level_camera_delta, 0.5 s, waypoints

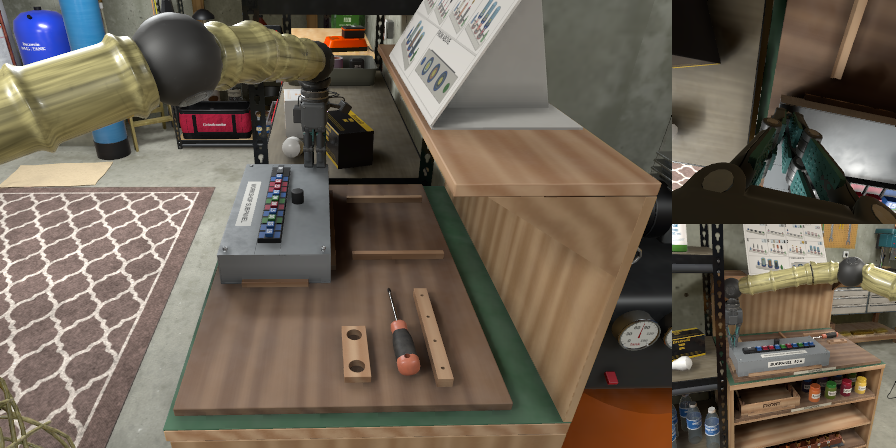R -47 462 1105, -1 100 0, -6 0 -100, 7. Camera 558, 0 50 86, 100 -1 0

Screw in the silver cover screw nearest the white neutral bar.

R511502514499625499493
